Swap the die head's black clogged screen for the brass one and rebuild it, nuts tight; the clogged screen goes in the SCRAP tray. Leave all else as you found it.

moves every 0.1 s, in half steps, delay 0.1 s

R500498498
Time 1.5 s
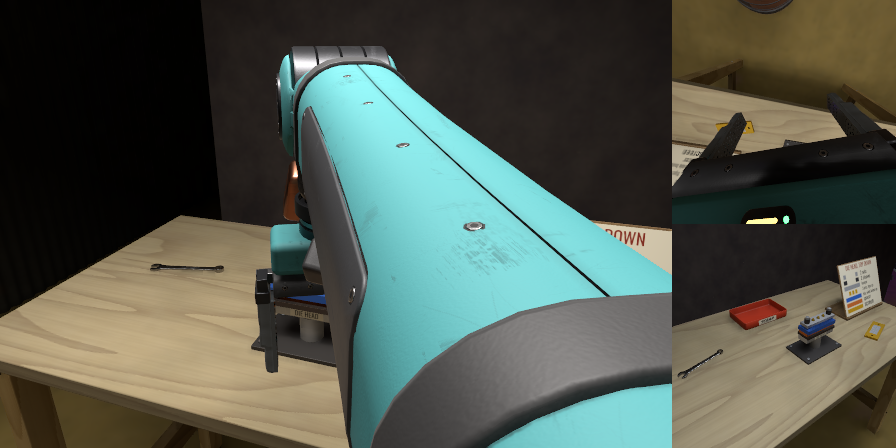C523 R500575339500600500401500487110

B502501500
B508503500
B516506500
B524510500
B532514500
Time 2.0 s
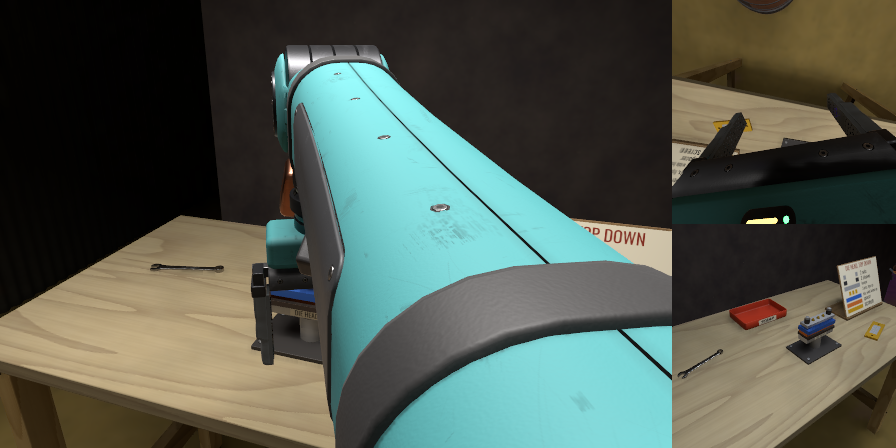C523 R498575344500600500401500487110

B539517500
B546519500
B552521500
B558523499
B563525499
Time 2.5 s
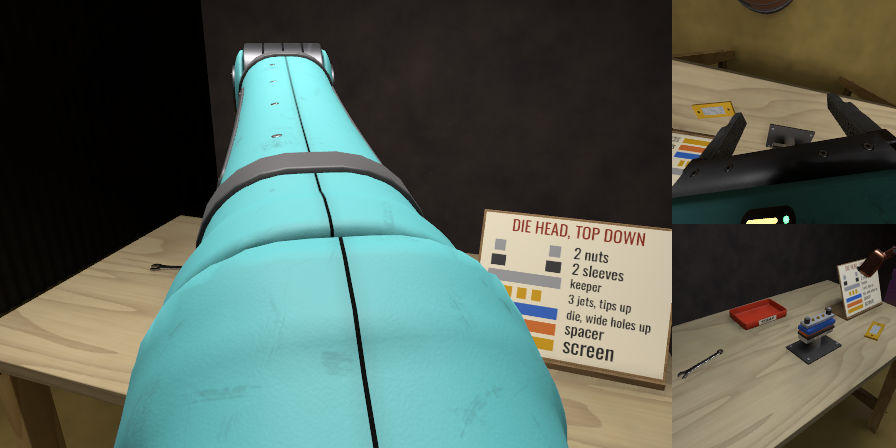C523 R485575366500600500401500487110

B566527500
B569529500
B570529500
B571529500
B571529500
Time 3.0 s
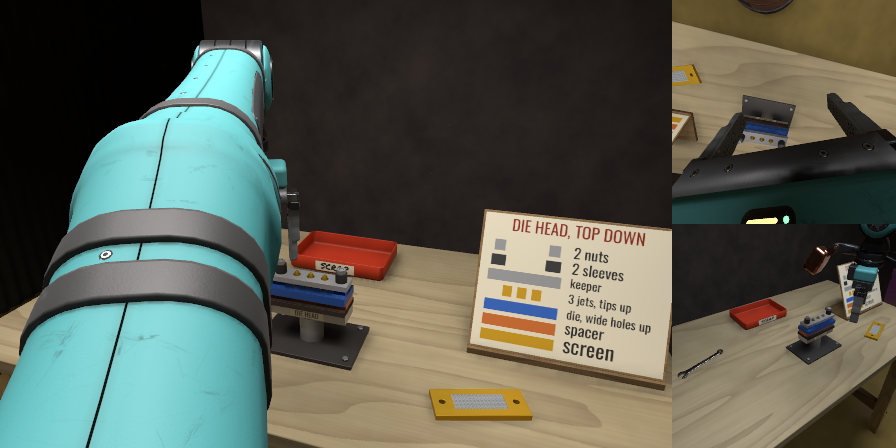C523 R466575398500600500401500487110

B570529499
B567528499
B564526500
B560525500
B555523500
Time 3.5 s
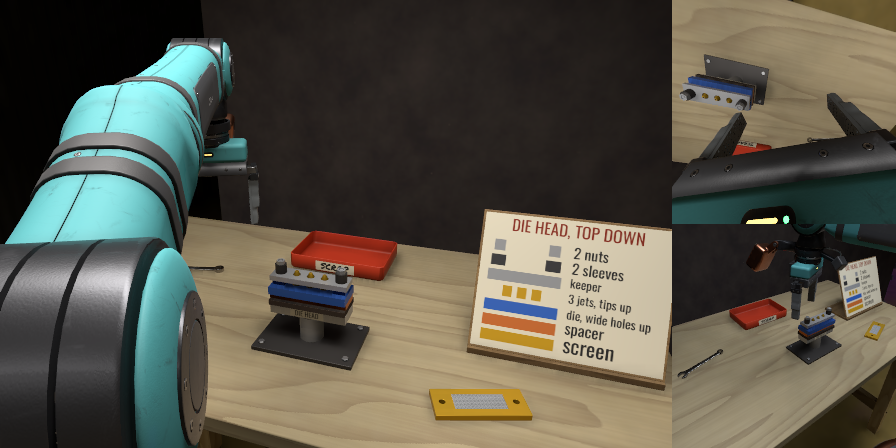C523 R449575430500600500401500487110

B549520500
B542517500
B536515500
B528512500
B520508500
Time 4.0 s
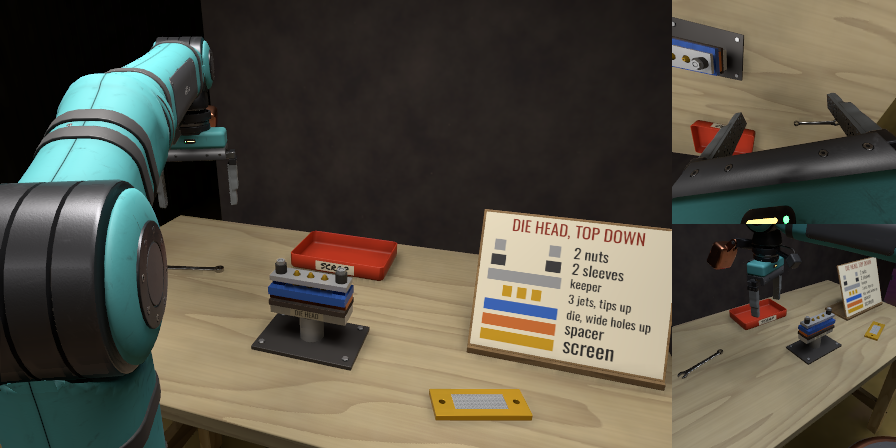C523 R437575449500600500401500487110

B511504500
hold
hold
hold
hold
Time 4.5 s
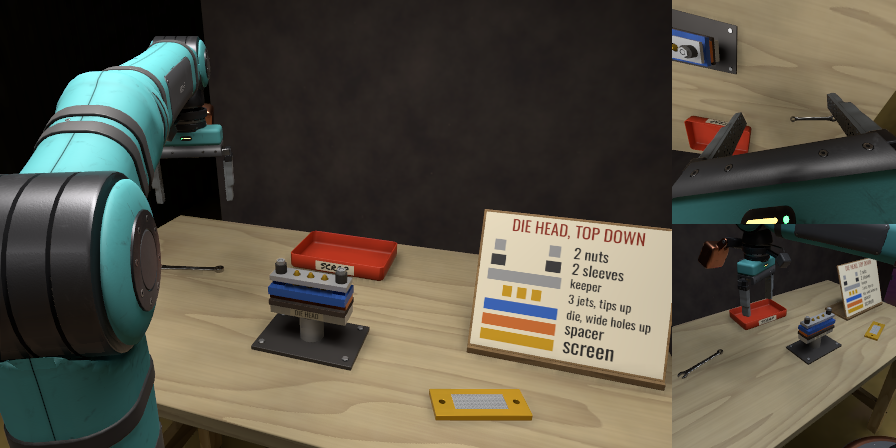C523 R436575451500600500401500487110

hold
E498513
E493539
E487575
E480608
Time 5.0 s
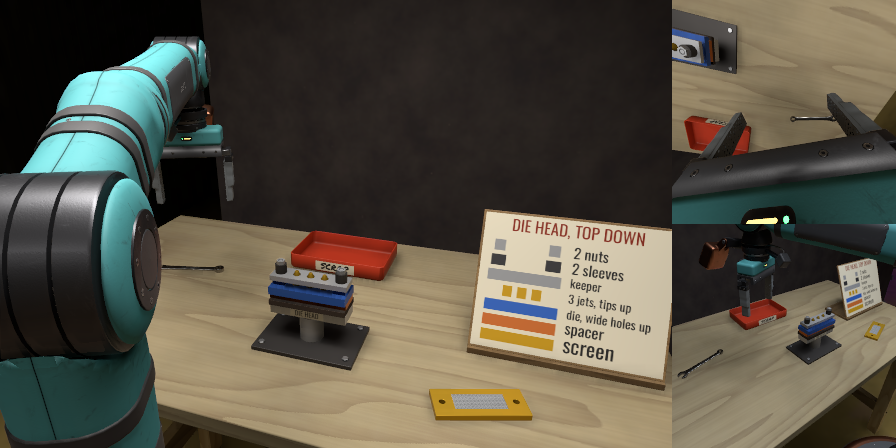C523 R436575452500600500401500487110

E476630
E475637
E477628
E482603
E488567
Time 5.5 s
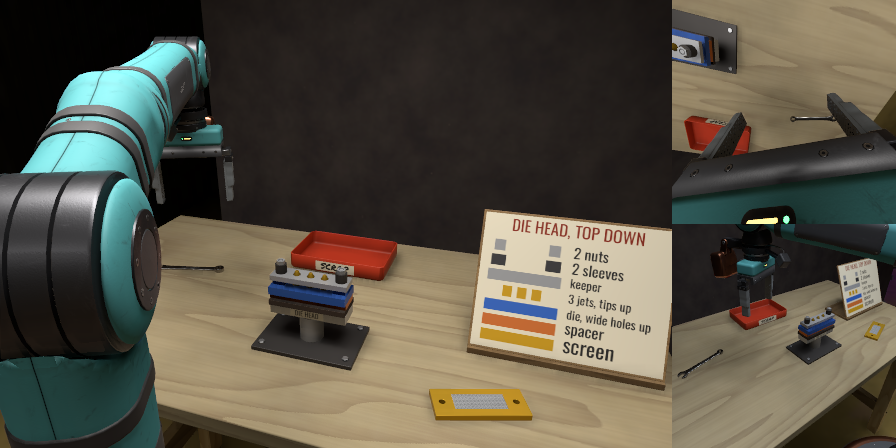C523 R436575452500600500401500487110

hold
hold
hold
hold
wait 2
R518498488500518500460
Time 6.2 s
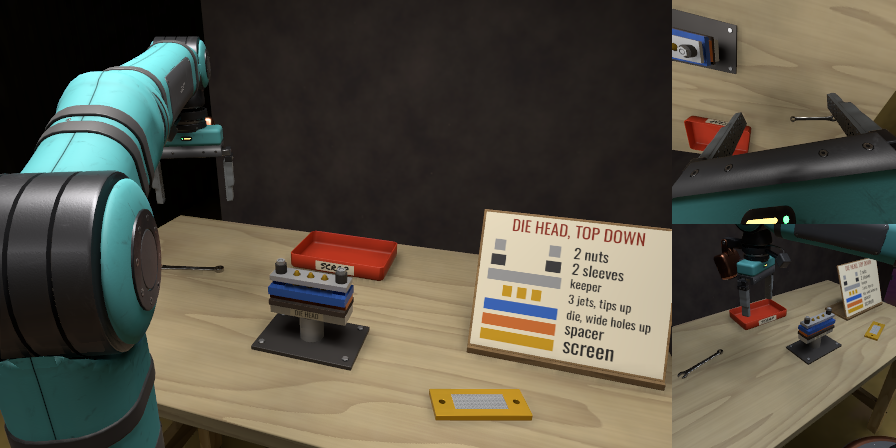C523 R436575452500600500401500487110

R535498478500540500460
R556500468500568500460
R566500463500588500460
R570504463500602500460
R568506461500610500500
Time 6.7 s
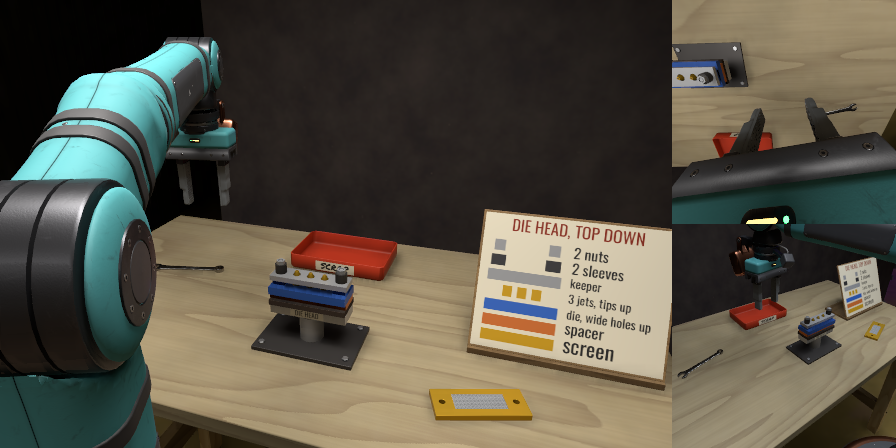C523 R445575447500600500403500525034

R565506463499612498500
R563508464499612498500
R562508465500612497500
R560510466501612499500
R559514467501612498500
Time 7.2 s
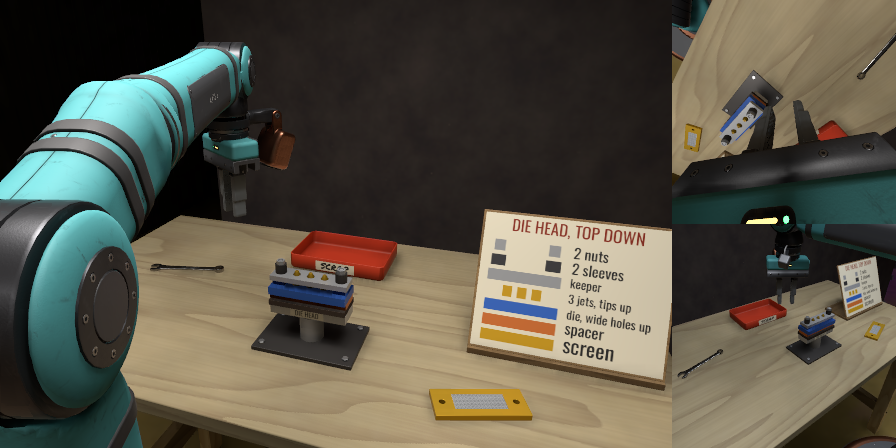C523 R458577440500600500451500587026

R559516468500612500500
R559520467498612499500
R560526467498612500500
R558536465498610498500
R555546468500606498500
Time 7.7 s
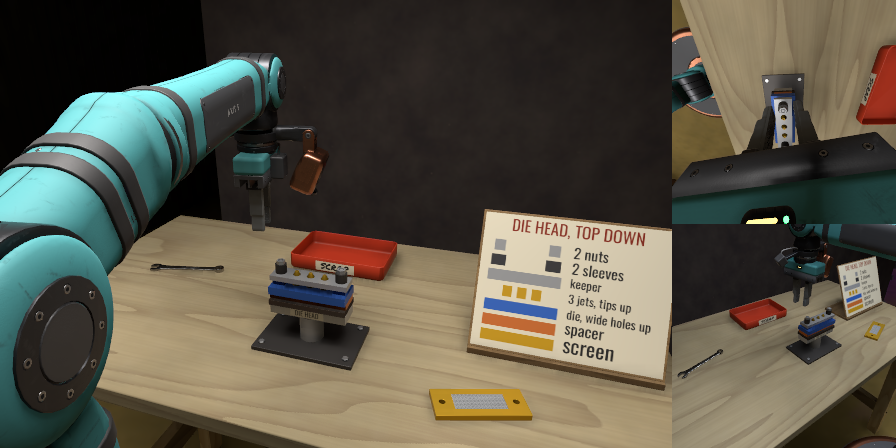C523 R470582433499600500528500596026

R542552475499588498500
R527554482500568500500
R511540491500540500500
hold
hold
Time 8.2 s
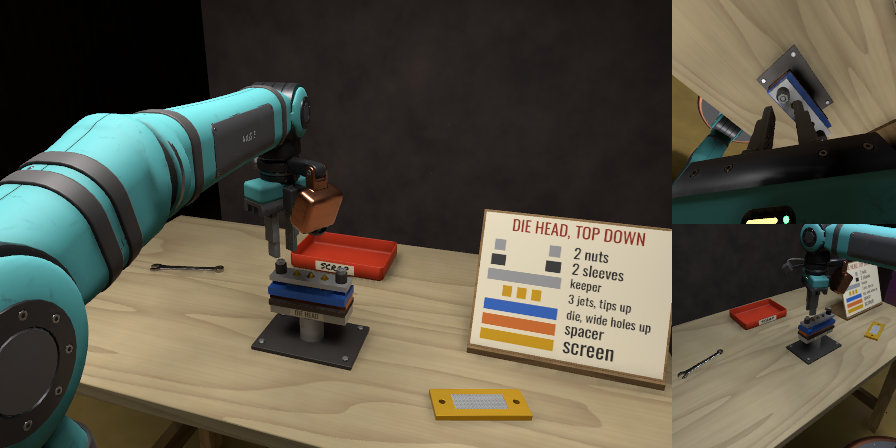C523 R477592430499600500573501568026

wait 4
R500496497
hold
hold
R494502503500502500500
R489510509500504500500
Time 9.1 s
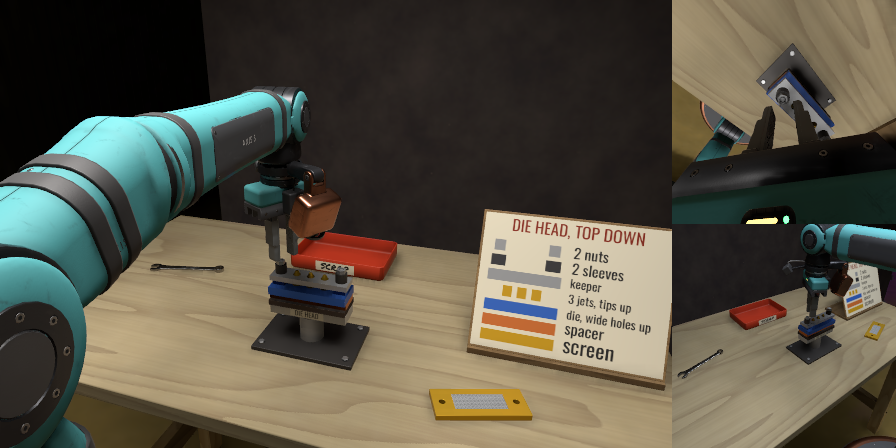C523 R477592429500600500574500568026

R488518510
R492520506
R497514500
hold
R500502497
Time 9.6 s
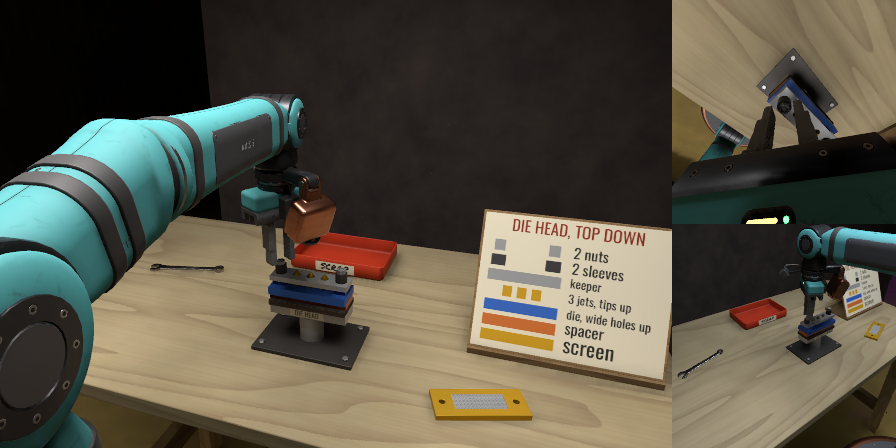C523 R476595431500600500575500566026

hold
hold
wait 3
R499498499500498500500
hold
hold
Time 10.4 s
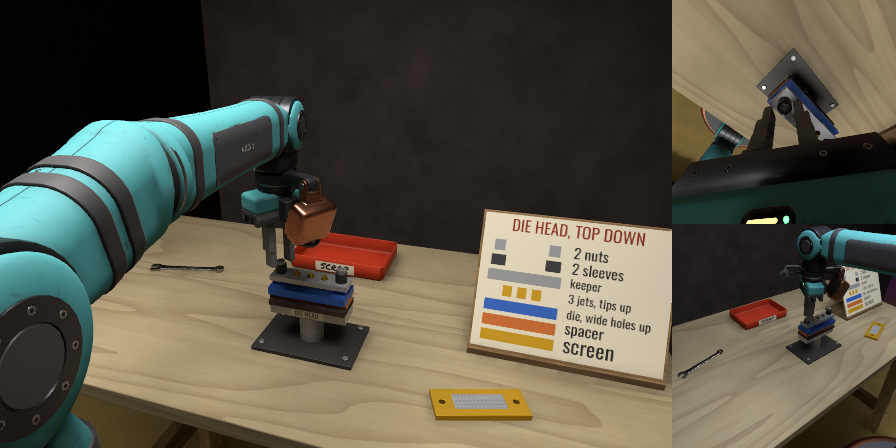C523 R476595431500600500574500567026

R501498499501498499500
hold
R500500497500498500500
hold
hold
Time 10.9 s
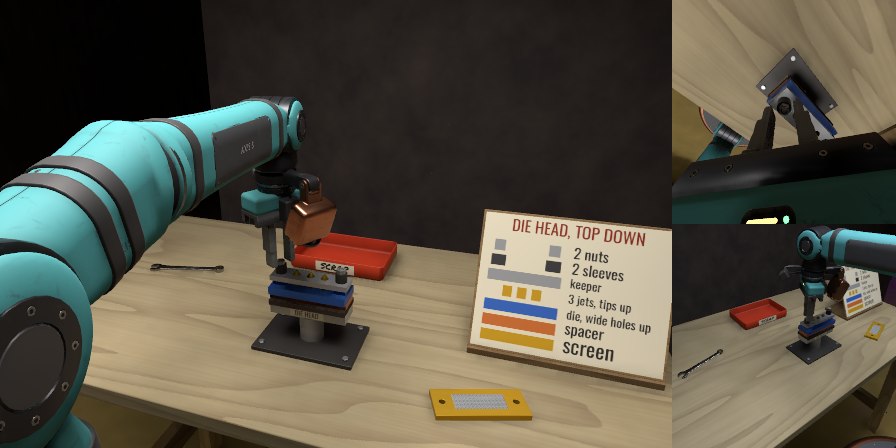C523 R476596431500600500574500568026

hold
hold
R500496500500500500474
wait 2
R500498497
R500498497501476499500
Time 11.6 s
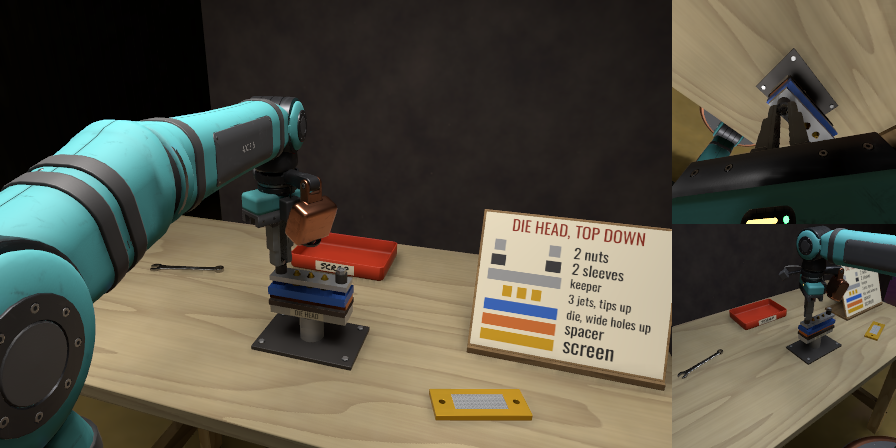C523 R476596431500600500574501568012

R500498497500434500500
R500498497500392500500
R499498498500368500500
R498498497500362500500
R499498496500362500500
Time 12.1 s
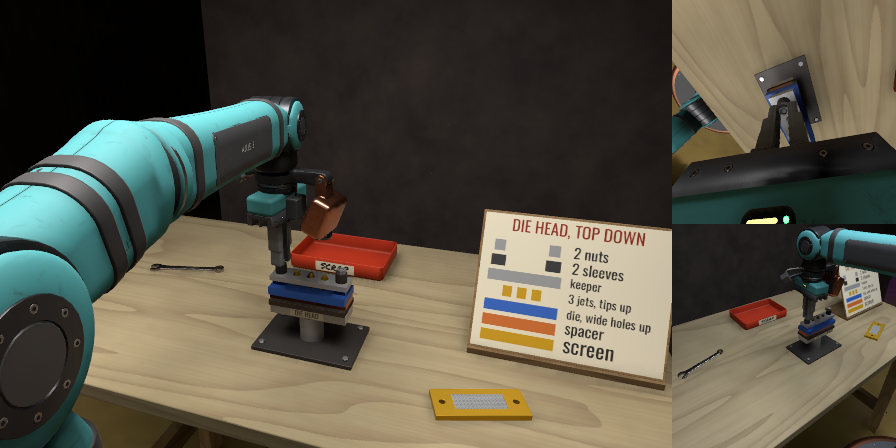C523 R476596431500600500525500597012

R499498496500362500500
R498498496500360500500
R499498496500360500500
R499498497500360500500
R498498496500362500500
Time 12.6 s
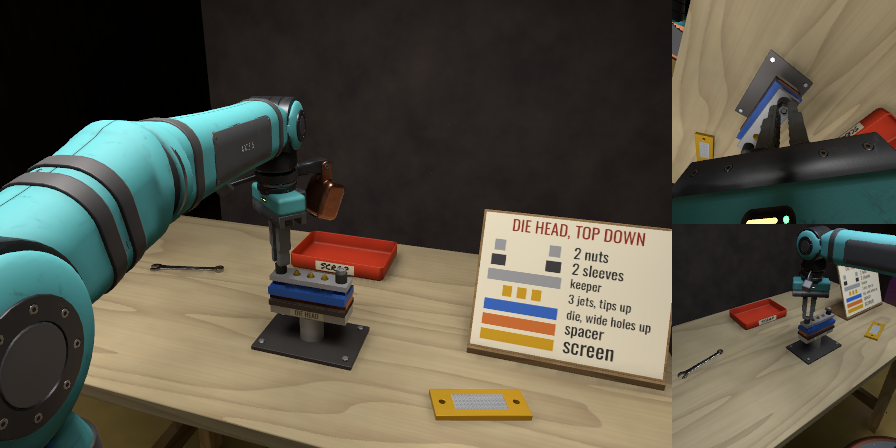C523 R476595431500600500432500574012

R499498496499360501500
R500498496498360501500
R499498496498360501500
R499498496500362500500
R498498496500362500500
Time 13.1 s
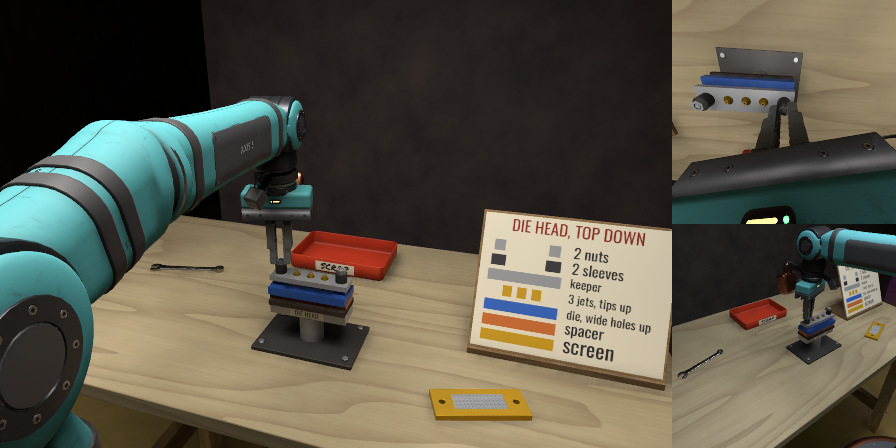C523 R476595432500600500401500483012

R499498496500360500500
R500498496498360499500
R501498496498360499500
R499498496500362500500
R500498496498362501500
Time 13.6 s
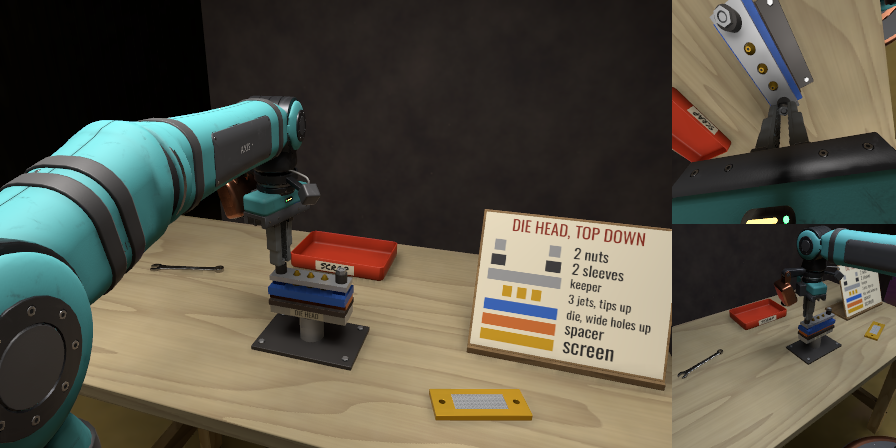C523 R476595431500600501461500408012

R501498496498360501500
R500498496498384500500
R500498496498426500500
hold
hold
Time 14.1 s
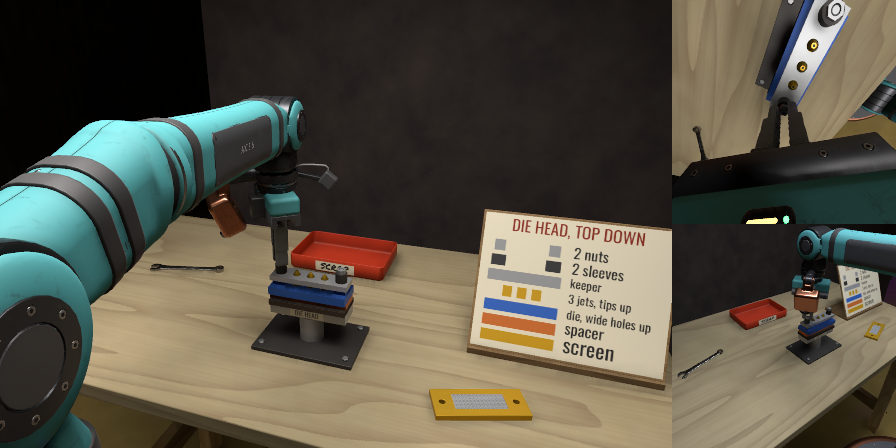C523 R476595431500600500539500408012

hold
hold
R500498496500500500510
hold
R501498498500508500500
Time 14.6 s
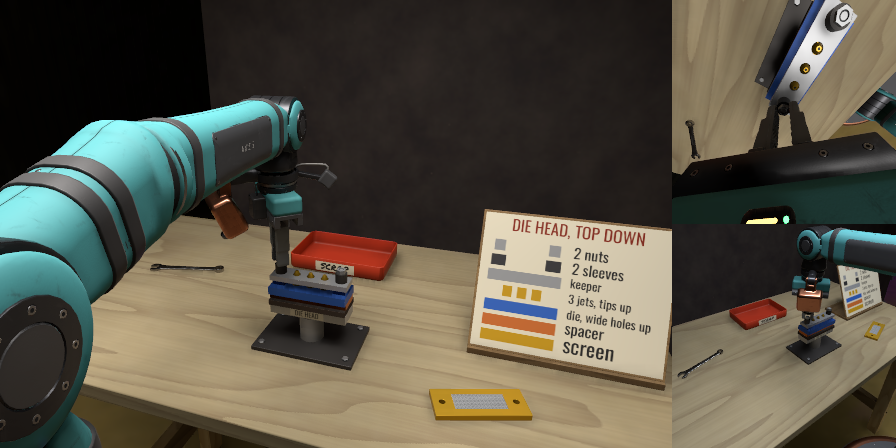C523 R476595431500600500541500409022

R500498500498548499500
R500498500498592499500
R499498497500628500500
R500498498500642498500
R500498498502646500500
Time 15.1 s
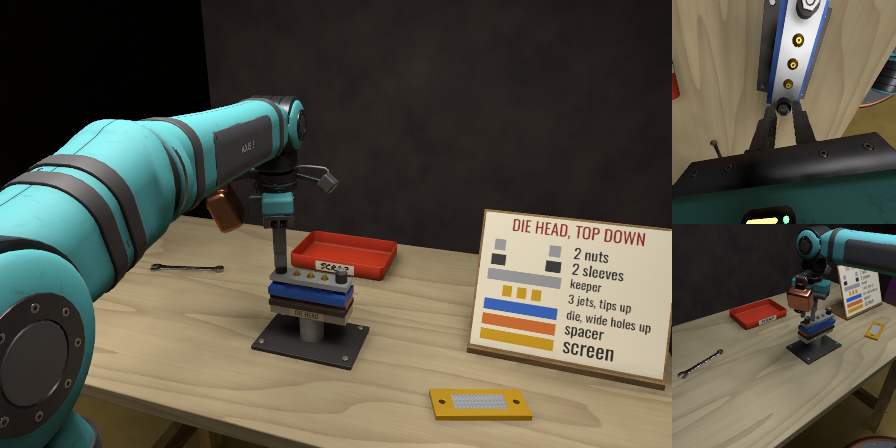C523 R476595431500600500492500400022

R500498498500648500500
R499498498500648500500
R499498498500646500500
R499498499501646499500
R499498497501646498500
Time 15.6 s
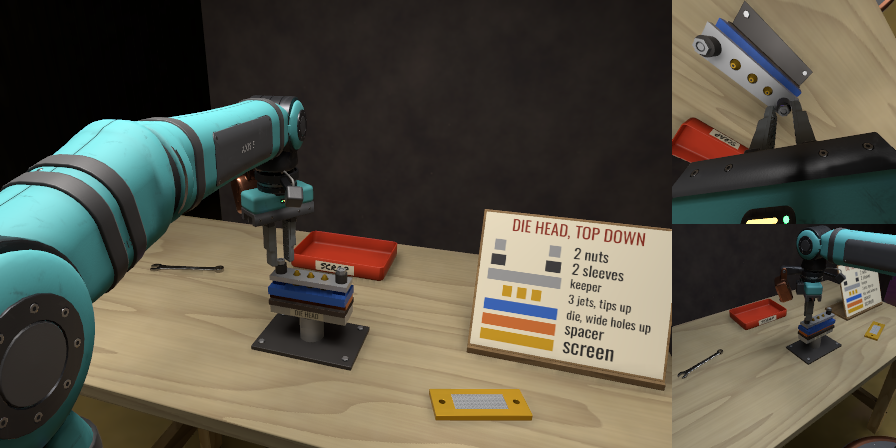C523 R476595431500600500409499457022

R499498497501646498500
R500498498500646500500
R500498498500646500500
R499498498500648500500
R499498498500648500500
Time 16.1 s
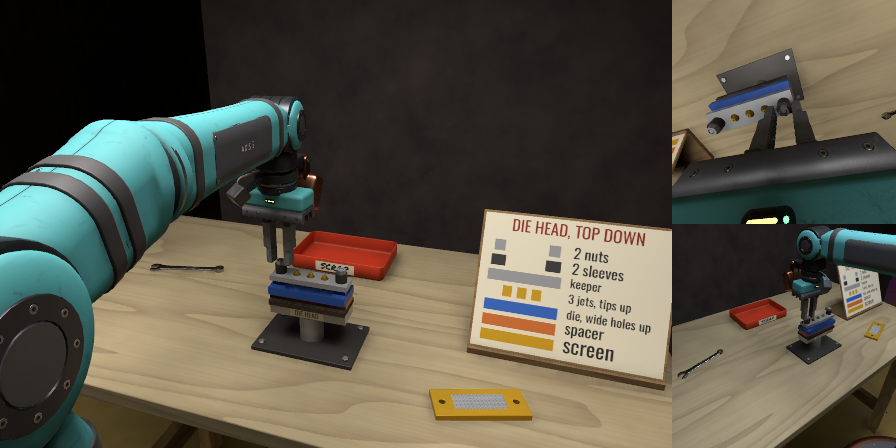C523 R476595431500600500418500557022

R499500498500648500500
R500500500501646498500
R501498498501646498500
R500498498500646500500
R500498498500638500500
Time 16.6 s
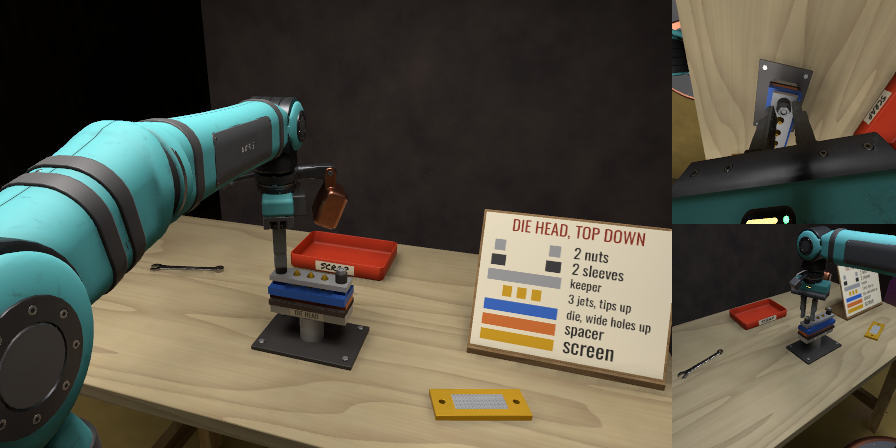C523 R476596431500600500509499600022

R500498498498600500500
hold
R499498498500520500500
R499498498500504500500
hold
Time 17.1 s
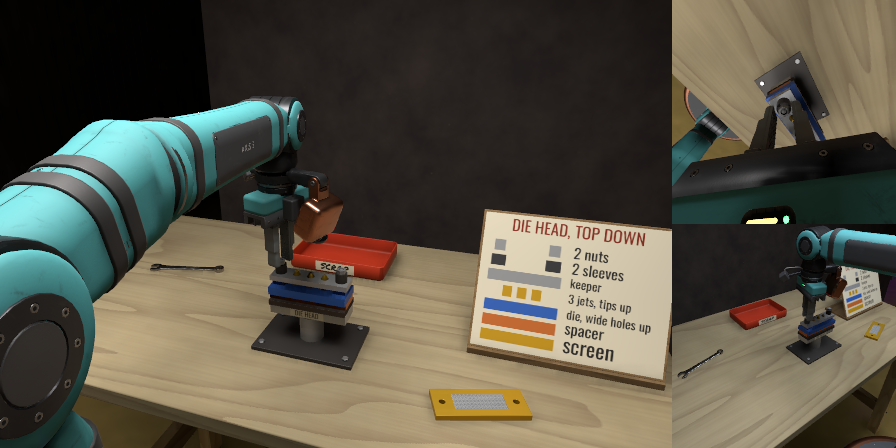C523 R476596432500600500559500580022

hold
R500498497500500500478
hold
hold
hold
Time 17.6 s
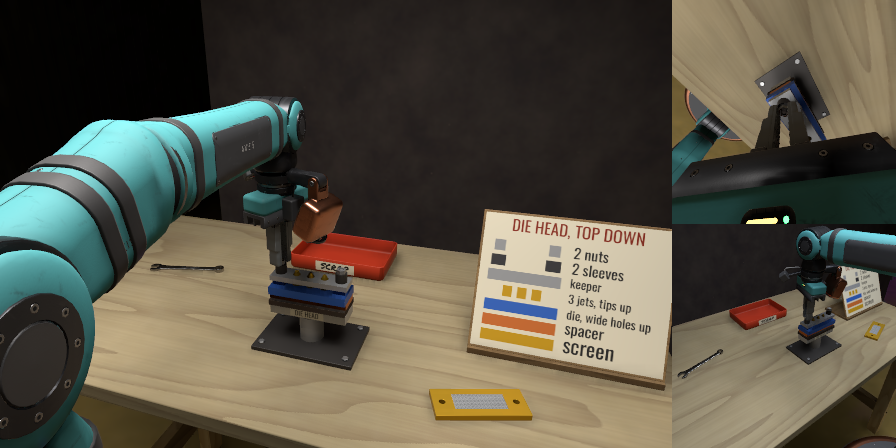C523 R476596431500600500560500580012

R500498497500476500500
R500498497500436500500
R500498497500396500500
R499498498500374500500
R499498498500366500500
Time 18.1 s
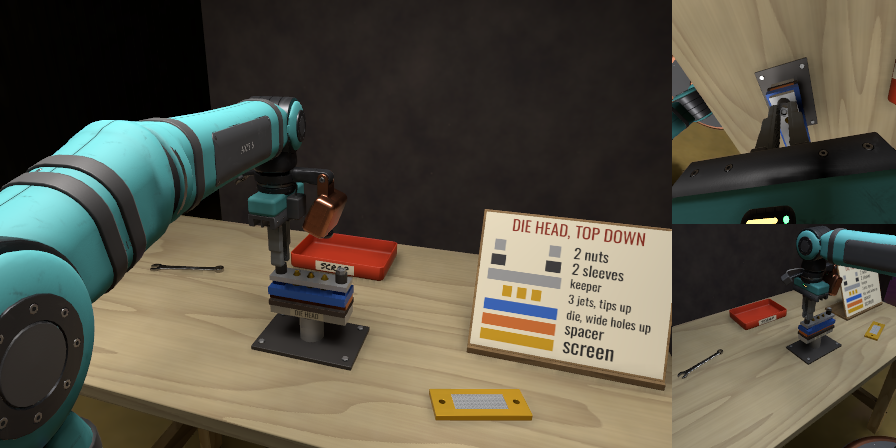C523 R476596431500600500517500599012

R500498498500366500500
R500498498500364500500
R500498498500366500500
R501498498500364500500
R500498500500366500500
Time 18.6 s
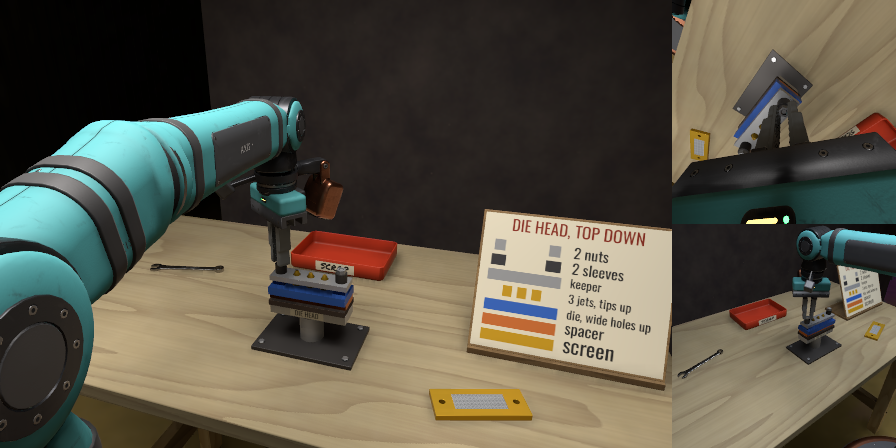C523 R476595431500600500429500570012

R500498500500364500500
R500498500500366500500
R500498500500364500500
R500498500500366500500
R500498500500364502500
